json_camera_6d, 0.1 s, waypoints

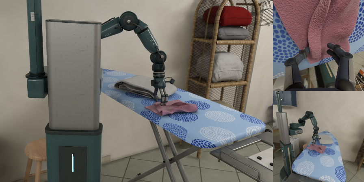R 119 57 1405, 5 99 9, 46 6 -89, 42, tips 0 -29 122, 10 28 123, -10 28 123. Camera 1385, 6 -96 -29
{"arm": {"position": [0.119, 0.057, 1.405], "rotation": [0.886, -0.084, 0.457, 0.462, 0.058, -0.885], "gripper": 0.042, "thumb": [0.000, -0.029, 0.122], "index": [0.010, 0.028, 0.123], "middle": [-0.010, 0.028, 0.123]}}

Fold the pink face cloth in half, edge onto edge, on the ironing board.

{"arm": {"position": [0.114, 0.055, 1.412], "rotation": [0.884, -0.089, 0.459, 0.463, 0.039, -0.885], "gripper": 0.042, "thumb": [0.000, -0.029, 0.122], "index": [0.010, 0.027, 0.123], "middle": [-0.010, 0.028, 0.123]}}
